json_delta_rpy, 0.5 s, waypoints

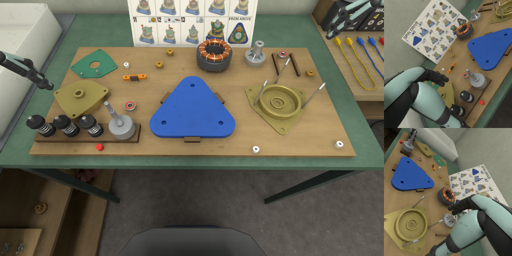R 497 -304 1026, 0 0 -100, 58 81 0, 81, tips 13 -10 103, 18 89 104, 3 90 105. L 351 239 1032, -10 -1 -99, -97 23 10, 81, tips 13 10 103, 20 -89 104, 5 -89 105. Base. Head 0 46. Camera 202 0 1239, 49 0 -87, 0 -100 0

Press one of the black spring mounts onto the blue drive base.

{"right": {"position": {"x": -0.3, "y": 0.0, "z": 0.1}, "thumb": {"thumb_x": -0.1, "thumb_y": 0.1, "thumb_z": 0.0}, "index": {"index_x": 0.1, "index_y": -0.2, "index_z": 0.1}, "middle": {"middle_x": 0.0, "middle_y": -0.1, "middle_z": 0.1}}, "left": {"position": {"x": 71.4, "y": -3.3, "z": -77.7}, "rotation": {"roll": 0.3, "pitch": -5.5, "yaw": -26.1}, "thumb": {"thumb_x": 0.0, "thumb_y": -0.1, "thumb_z": 0.0}, "index": {"index_x": 0.1, "index_y": 0.0, "index_z": 0.0}, "middle": {"middle_x": 0.1, "middle_y": 0.0, "middle_z": 0.0}}}
